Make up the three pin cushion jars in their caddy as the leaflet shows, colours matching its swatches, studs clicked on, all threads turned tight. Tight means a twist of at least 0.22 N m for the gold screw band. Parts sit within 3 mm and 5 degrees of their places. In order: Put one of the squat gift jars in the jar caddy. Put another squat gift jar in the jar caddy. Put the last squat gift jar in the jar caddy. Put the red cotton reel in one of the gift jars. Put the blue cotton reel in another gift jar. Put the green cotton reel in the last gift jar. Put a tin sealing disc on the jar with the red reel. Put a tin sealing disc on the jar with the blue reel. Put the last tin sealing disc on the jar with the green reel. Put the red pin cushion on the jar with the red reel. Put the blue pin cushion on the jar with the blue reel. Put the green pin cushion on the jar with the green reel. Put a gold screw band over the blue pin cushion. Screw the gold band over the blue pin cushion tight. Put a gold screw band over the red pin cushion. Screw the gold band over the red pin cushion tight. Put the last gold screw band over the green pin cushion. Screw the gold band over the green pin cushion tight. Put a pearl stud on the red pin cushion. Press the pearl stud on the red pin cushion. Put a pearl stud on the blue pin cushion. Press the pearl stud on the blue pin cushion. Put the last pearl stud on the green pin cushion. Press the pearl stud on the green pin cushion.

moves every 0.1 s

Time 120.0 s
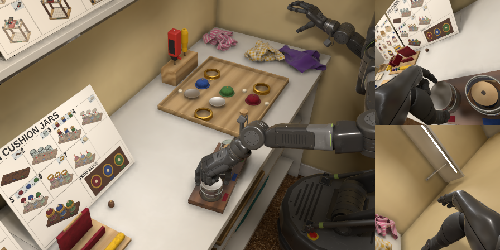C539 R618711698430541559457410511096t515488623i521606624m504606625r487607622l472604602e724747636 L519739480497600500600503505048t514496624i515409626m506457570r490460563l478460556e616673456

Lm500500504r500500502l500501503
Lr500500502
L499494502r500500502
L500485505
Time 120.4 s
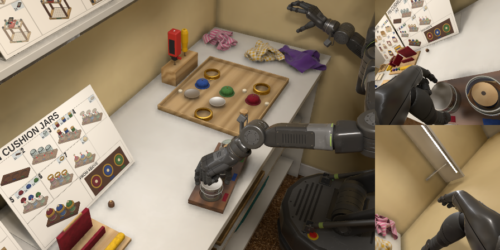C539 R618711698430541559457410511096t515488623i521606624m504606625r487607622l472604602e724747636 L519738480497600500600503505050t514497624i515409626m506457574r490460565l478461559e617673456

L501480517
L502480533
L503485547
L504492553m500500501
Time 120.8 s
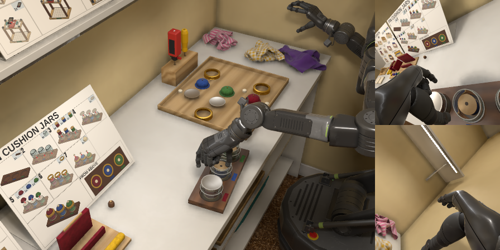C539 R618711698430541559457410511096t515488623i521606624m504606625r487607622l472604602e724747636 L520731494497600500600503505050t514498624i515409626m506457574r490460566l478461559e615672457

L504498556500500499500
L504500555
L504500553
L505499555
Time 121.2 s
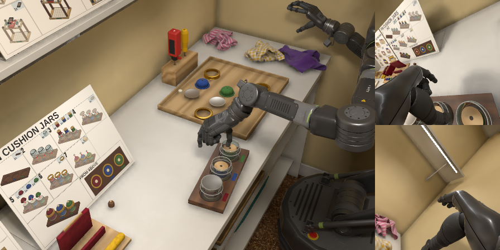C539 R618711698430541559457410511096t515488623i521606624m504606625r487607622l472604602e724747636 L521731513498600500600502505050t515498624i515409626m506457575r490460566l478461559e605672462

L505499555500500499500
L505500555e466499523
L504500554e467497525
L504499554
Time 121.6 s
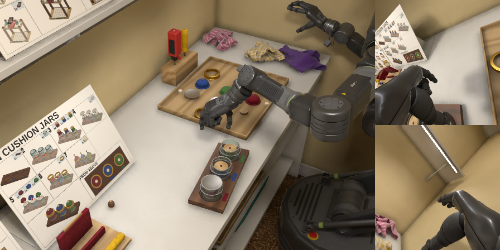C539 R618711698430541559457410511096t515488623i521606624m504606625r487607622l472604602e724747636 L523731536499600500600501505050t515498624i515409626m506457575r490460566l478461559e591672471

L505500555
L504499555
L504499554
L505500554500500499500
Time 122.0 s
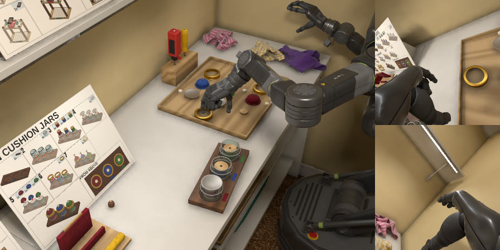C539 R618711698430541559457410511096t515488623i521606624m504606625r487607622l472604602e724747636 L525731561499600500600501505050t515498624i515409626m506457575r490460566l478461559e578672485

L505500555e473497544
L505499554
L505499553
L505500554
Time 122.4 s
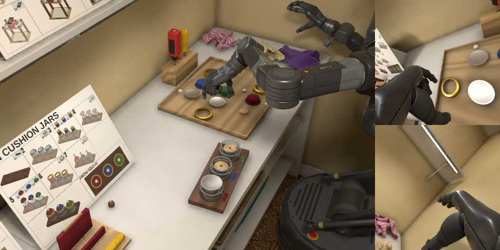C539 R618712698430541559457410511096t515488623i521606624m504606625r487607622l472604602e724747636 L527731583500600500600500505050t515498624i515409626m506457575r490460566l478461559e567672505

L505502550
L505506546
L503510534
L501512520500500500500
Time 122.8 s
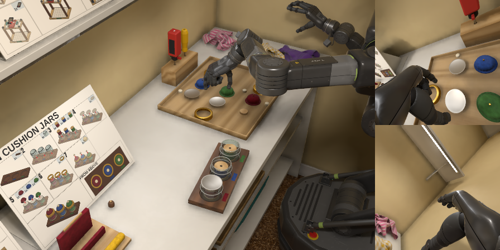C539 R618712698430541559457411511096t515488623i521606624m504606625r487607622l472604602e724747636 L529734600500600500600500505050t515498624i515409626m506457575r490460566l478461559e563674522

L501510508
hold
hold
hold
hold
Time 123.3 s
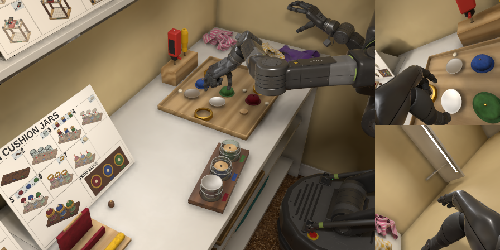C539 R618712698430541559457410511096t515488623i521606624m504606625r487607622l472604602e724747636 L529736601500600500600500505050t515498624i515409626m506457575r490460566l478461559e562675525

hold
L500499499
L500499498
hold
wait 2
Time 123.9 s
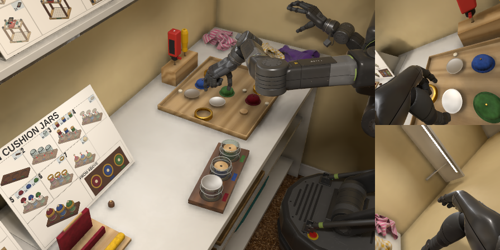C539 R618712698430541559457410511096t515488623i521606624m504606625r487607622l472604602e724747636 L529736601500600500600500505050t515498624i515409626m506457575r490460566l478461559e562675524

L501508500
L502517500500500501500
L502525500
L501526500500500502500
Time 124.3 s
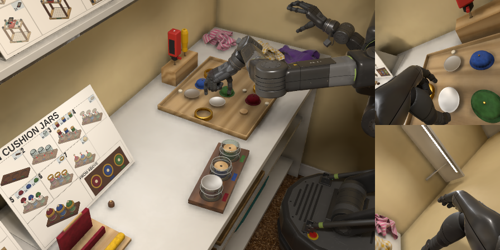C539 R618712698430541559457410511096t515488623i521606624m504606625r487607622l472604602e724747636 L529742601499600500600501505050t515498624i515409626m506457575r490460566l478461559e562678525

L501523500
L501517500
L500511500
L500507500
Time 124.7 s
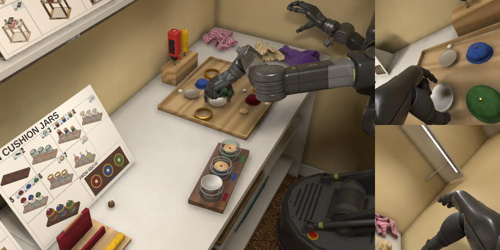C539 R618712698430541559457410511096t515488623i521606624m504606625r487607622l472604602e724747636 L529750601498600500600502505050t515498624i515409626m506457575r490460566l478461559e563682526

L500503500
hold
hold
Lt500496500i500501499
Lt500494500i500503499
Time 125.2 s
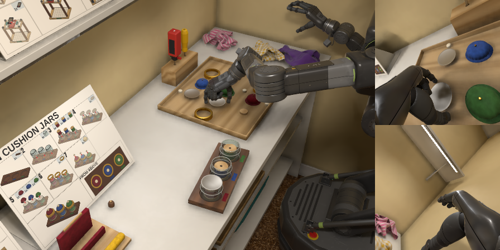C539 R618712698430541559457410511096t515488623i521606624m504606625r487607622l472604602e724747636 L529751601498600500600502505049t515497624i515409625m506457575r490460566l478461559e563683526

Lt500494500i500504500
Lt500498500
Lt500496500i500506500m500500498r500500499l501500499
Lt500498500i500503500m499500500r500500501l501500501
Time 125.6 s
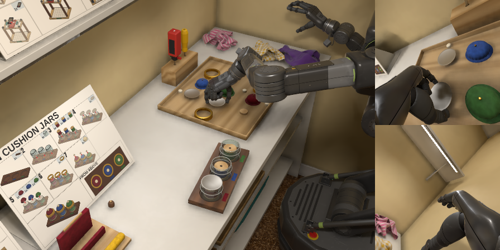C539 R618712698430541559457410511096t515488623i521606624m504606625r487607622l472604602e724747636 L529751601498600500600502505041t515491624i515415625m506457574r490460565l479461559e563683526

Lt500497500i500502500r499500500
Lt501496500i501502500m500500498r500500498l500500499
Lt501495500i501504500r500500497l500500498
Li500504500m501500497r500500497l500500497
Lt500496500m500500498r500499498
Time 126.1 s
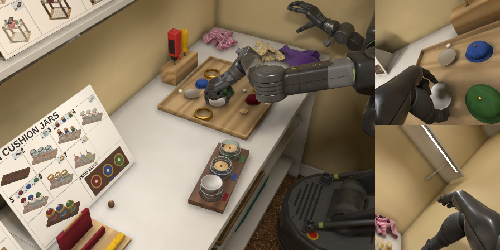C539 R618712698430541559457410511096t515488623i521606624m504606625r487607622l472604602e724747636 L529751601498600500600502505040t515490624i515415625m506457571r490460563l479461557e563683526

Li500504500m500500498l500499498
hold
L500498500
L500491500
L500481500
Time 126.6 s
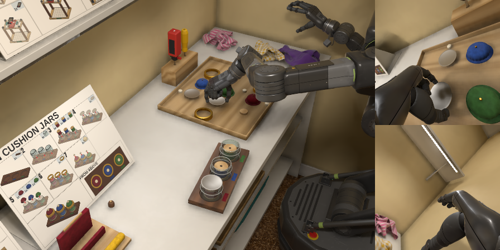C539 R618712698430541559457410511096t515488623i521606624m504606625r487607622l472604602e724747636 L529749601498600500600502505040t515491624i515415625m506457570r490459562l479460556e563682526

L500468499
L500460494
L499458481
L499467466
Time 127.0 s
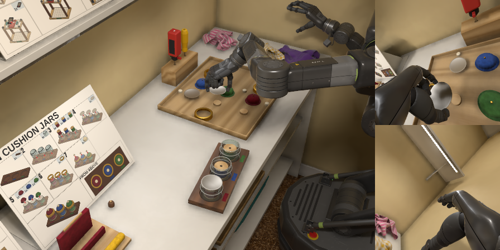C539 R618712698430541559457410511096t515488623i521606624m504606625r487607622l472604602e724747636 L529734596497600500600503505040t515491624i515415625m506457570r490459562l479460556e563675521

L499479453
L499491446
L498497445
L498498445
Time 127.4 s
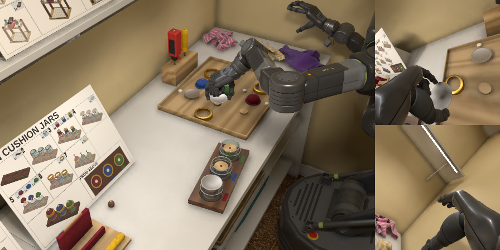C539 R618712698430541559457410511096t515488623i521606624m504606625r487607622l472604602e724747636 L529730574497600500600503505040t515490624i515415625m506457570r490459562l479460556e569672500

L499498445
L499498445
L498497445
L498497446
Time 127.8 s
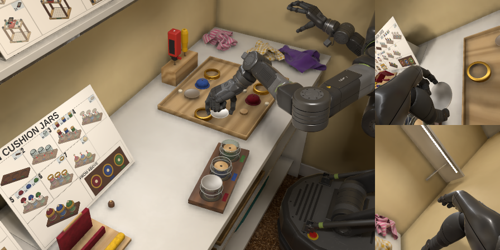C539 R618711698430541559457410511096t515488623i521606624m504606625r487607622l472604602e724747636 L528729554497600500600503505040t515490624i515415625m506457570r490459562l479460556e581672481

L498498445
L498498445
L498498446
L498498446
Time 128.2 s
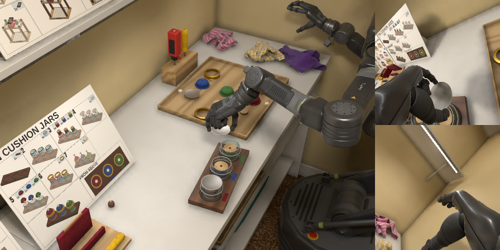C539 R618711698430541559457410511096t515488623i521606624m504606625r487607622l472604602e724747636 L528729527498600500600502505040t515490624i515415625m506457570r490459562l479460556e598672466

L498497446
L498497447
L499498456e530503485
L499498465e523504489
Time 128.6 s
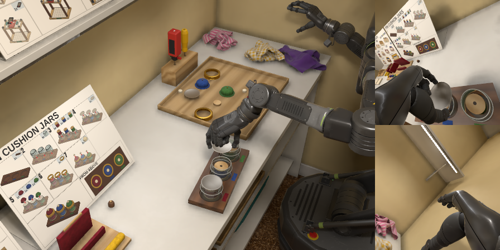C539 R618712698430541559457410511096t515488623i521606624m504606625r487607622l472604602e724748636 L528728506498600500600502505040t515490624i515415625m506457570r490459562l479460556e612672458

L498498477e514504493
L498498486
L499500494
L500500498
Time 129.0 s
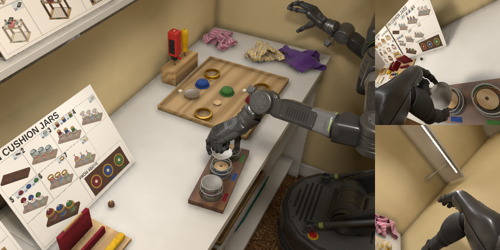C539 R618711698430541559457410511096t515488623i521606624m504606625r487607622l472604602e724748636 L527728501498600500600502505040t515490624i515415625m506457570r490459562l479460556e617673456

L500499501
hold
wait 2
L499499502
L499499503
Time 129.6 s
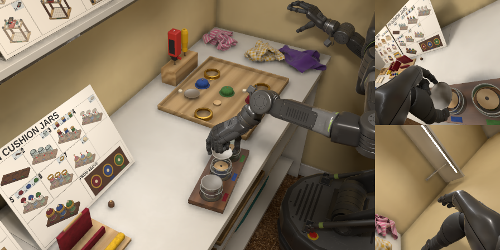C539 R618711698430541559457410511096t515488623i521606624m504606625r487607622l472604602e724748636 L527728501498600500600502505040t515490624i515415625m506457570r490459562l479460556e617673456

hold
hold
hold
L500507501
L500515501
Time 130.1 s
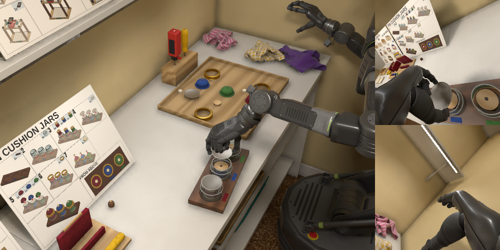C539 R618711698430541559457410511096t515488623i521606624m504606625r487607622l472604602e724748636 L527729501498600500600502505040t515490624i515415625m506457570r490459562l479460556e616673456

L500520501
L499520501
L500517501
L500512501
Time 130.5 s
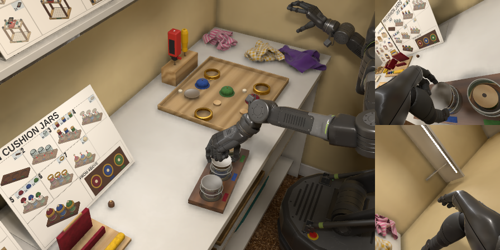C539 R618711698430541559457410511096t515488623i521606624m504606625r487607622l472604602e724748636 L527736501498600500600502505040t515490624i515415625m506457570r490459562l479460556e615673457

L500508502
L499505502
L499502501
hold
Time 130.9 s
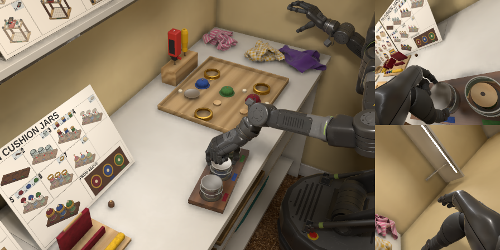C539 R618711698430541559457410511096t515488623i521606624m504606625r487607622l472604602e724748636 L527739501498600500600502505040t515490624i515415625m506457570r490459562l479460556e615673457

L500500501
hold
Lt500497500i500503500
Lt500499500i500501500
Lt500501500i500499500
Lt500502500i500498500
Lt500502500i500498500
Lt500503500i500497500
Lt500506500i500495500m500500502r500500502l500500501
Lm500500503l500500502
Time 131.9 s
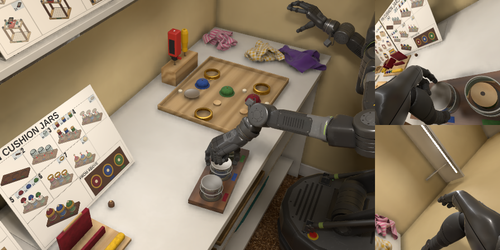C539 R618711698430541559457410511096t515488623i521606624m504606625r487607622l472604602e724748636 L527740501498600500600502505048t515496624i515410625m506457571r490459563l478460556e615673457

Li500498500m500500503
Lm500500502r500500502l500500502
L499497501m500500502
L499489504r500501501
L498481509r500501501l500501501
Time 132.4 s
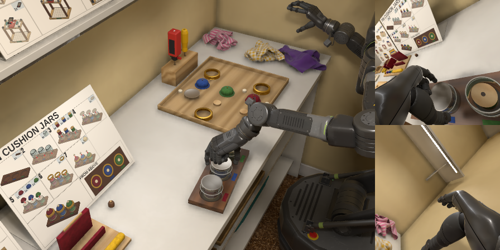C539 R618711698430541559457410511096t515488623i521606624m504606625r487607622l472604602e724748636 L527738502498600500600502505050t515498624i515409625m506457574r490459565l478460559e615673457

L495479526
L492482543l501501501
L489489554
L488496555
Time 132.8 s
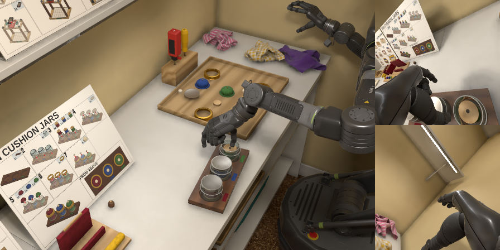C539 R618711698430541559457410511096t515488623i521606624m504606625r487607622l472604602e724748636 L524731516498600500600502505050t515498624i515409625m506457574r490460566l479461560e605673462

L489500556
L490500556e459496530
L489499556
L489498557500499500500
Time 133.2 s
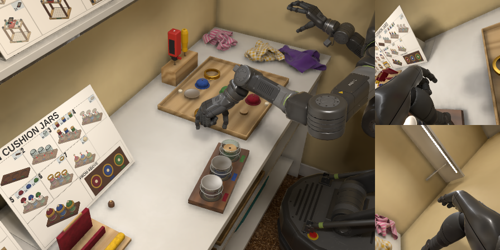C539 R618711698430541559457410511096t515488623i521606624m504606625r487607622l472604602e724748636 L519731539498600500600502505050t515498624i515409625m506457574r490460566l479461560e587671474

L489500556500498500500
L489499556500497500500
L489499557500497500500
L490500556500497499500
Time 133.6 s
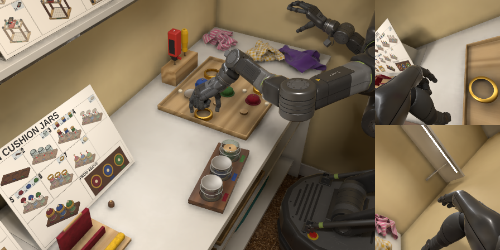C539 R618712698430541559457410511096t515488623i521606624m504606625r487607622l472604602e724748636 L515731562498600500600502509050t515498624i515409625m506457574r490460566l479461560e573671493

L490500555500497499500
L490499556500497500500
L490499556500497500500e484498556
L490499555500497500500
